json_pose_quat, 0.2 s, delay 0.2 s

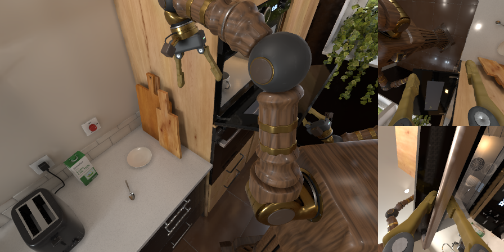R 454 -82 1308, 49 65 59, 41 42 -81, 17. L 333 381 1580, -22 -25 -94, 31 90 -31, 100. Camera -158 437 1901, 69 -3 -72, -8 -100 -4
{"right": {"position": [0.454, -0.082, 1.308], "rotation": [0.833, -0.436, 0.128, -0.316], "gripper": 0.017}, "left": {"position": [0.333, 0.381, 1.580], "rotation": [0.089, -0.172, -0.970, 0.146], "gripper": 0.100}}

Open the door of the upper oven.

{"right": {"position": [0.449, -0.091, 1.212], "rotation": [0.874, -0.333, 0.085, -0.344], "gripper": 0.000}, "left": {"position": [0.334, 0.393, 1.533], "rotation": [0.141, -0.263, -0.928, 0.223]}}
